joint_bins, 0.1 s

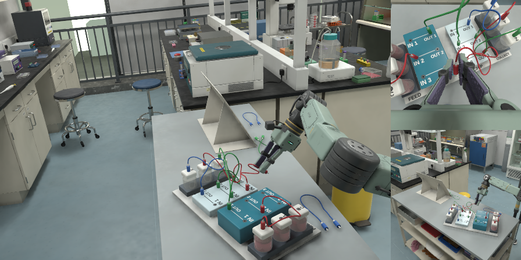R joints -9 114 81 114 101 98 -104, 633 -338 149, 62 -1 -78, 0 -100 1, 11. Torso joints 619. Base. Camera 938 646 750, -9 -91 -41, -99 13 -8

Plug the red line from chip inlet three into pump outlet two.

120 130 133 133 145 125 129 19 128 128 128 128
